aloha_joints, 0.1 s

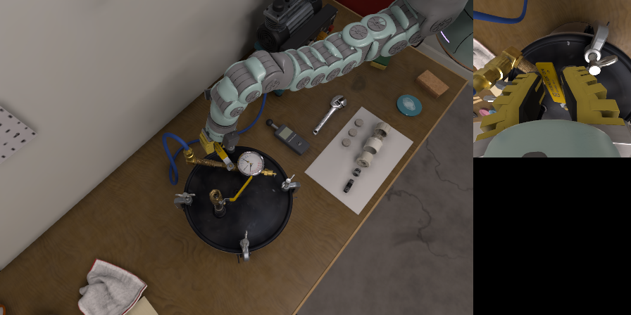R joints -11 28 -7 9 -2 -36 -91, 752 194 391, 21 8 -97, -88 -41 -22, 18. Torso joints 843. Camera 736 533 1112, -4 -38 -92, -99 11 0
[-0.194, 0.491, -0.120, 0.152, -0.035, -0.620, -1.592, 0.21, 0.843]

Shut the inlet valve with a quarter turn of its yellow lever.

[-0.226, 0.473, -0.101, 0.184, -0.043, -0.661, -1.419, 0.15, 0.842]
